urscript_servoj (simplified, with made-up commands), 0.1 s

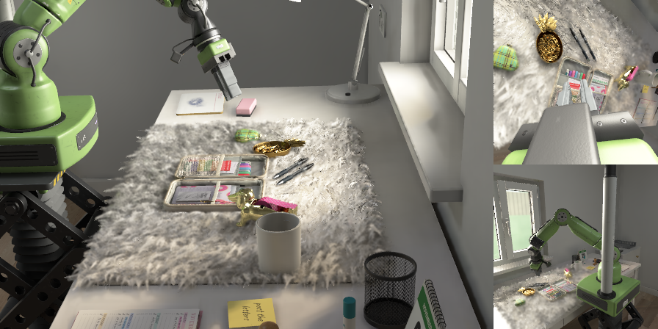R joints -39 47 10 97 42 25 -8, 443 209 177, 40 -30 -87, 43 -78 46, 20. Torso joints 223. Camera 601 -1466 697, -7 92 -39, 100 6 -5
servoj([-0.6849, 0.8200, 0.1761, 1.6889, 0.7251, 0.4391, -0.1423])
rq_move(201)
set_torso([0.223])

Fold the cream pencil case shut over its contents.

servoj([-0.6787, 0.9584, 0.2060, 1.5679, 0.7506, 0.4582, 0.0947])
